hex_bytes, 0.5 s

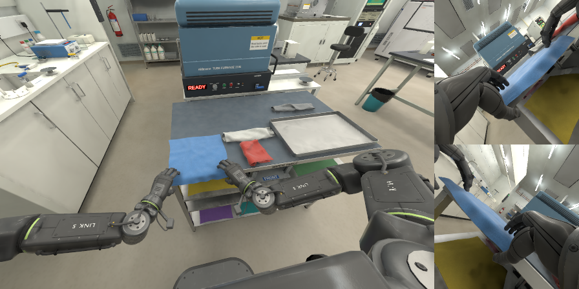R 25 512 326, -38 77 52, -45 -64 62, 53, tips 12 6 104, 18 72 105, 4 72 105, -11 73 102, -23 74 92. L -163 509 288, 15 77 62, -18 64 -75, 53, tips 12 -6 105, 18 -72 105, 3 -72 105, -11 -73 102, -23 -74 91. Base. Camera 506, 0 72 69, 100 0 0

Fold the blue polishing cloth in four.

7EA85482C80080080076D80684E8008017C38007FF7D58007FF7D78008047DC8017E47B682B8008008006DC8057DA80080181B80080081780080082980080081D800800800800
